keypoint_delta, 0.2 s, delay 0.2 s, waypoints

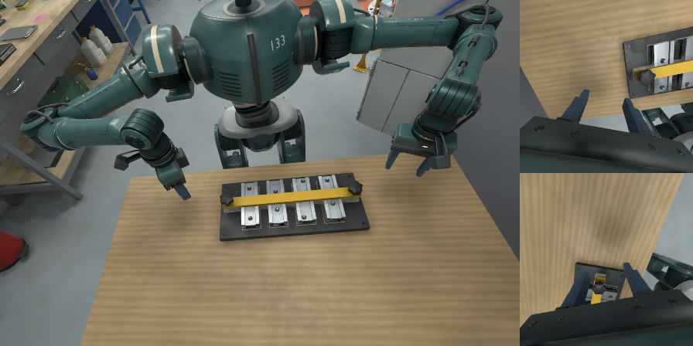R -254 526 334, 0 100 1, -45 -1 90, 60. L 312 527 354, 0 100 0, -93 0 38, 60. Base. Camera 1601, -8 82 56, 100 9 0

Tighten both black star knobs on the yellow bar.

done
